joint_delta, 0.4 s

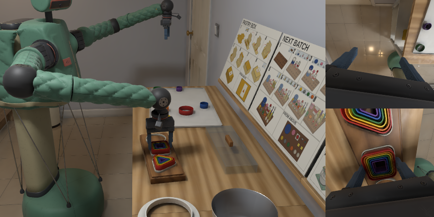R joints 106 68 -117 98 -86 77 -80, 751 -536 57, 0 0 -100, -95 -32 0, 75. L joints 99 82 -78 106 -83 109 -155, 630 608 315, 0 0 -100, 0 -100 0, 110. Torso joints 603. Base. Camera 930 -1704 704, -13 92 -38, 99 14 0

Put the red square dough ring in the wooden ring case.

R497500500499499498500515 B500500500
